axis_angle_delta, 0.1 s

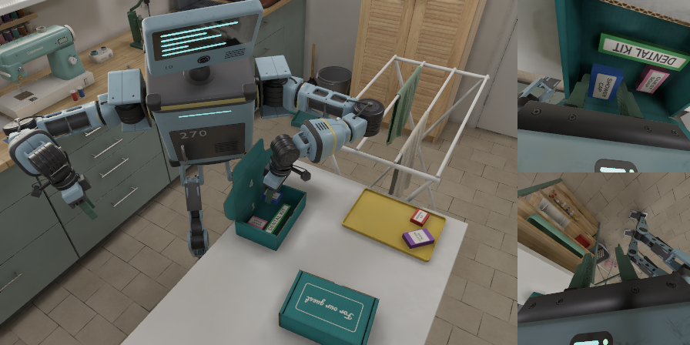R 397 -367 150, -1 24 -97, -94 -33 -8, 38. L 348 186 66, -13 -17 -98, 78 -62 0, 44. Base. Camera 1296 24 998, -75 9 -66, 16 99 -4

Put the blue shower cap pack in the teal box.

right position: 0.0 0.0 0.0
left position: 0.1 0.0 -3.2; rotation: -0.25 -0.89 -0.39 0.1; gripper: 4.2
base: 0.0 0.0 0.0
